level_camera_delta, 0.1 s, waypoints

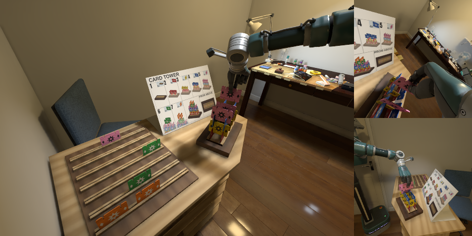R 249 293 662, 3 100 3, 52 -4 86, 0, tips 15 41 124, 24 53 125, 6 53 125, -10 42 56, -22 42 51. Base. Camera 544, 1 56 83, 100 -2 0

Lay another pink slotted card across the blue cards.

R500520500500500500501t501511496i498496498m500495498r501499501l501499501 B500500500
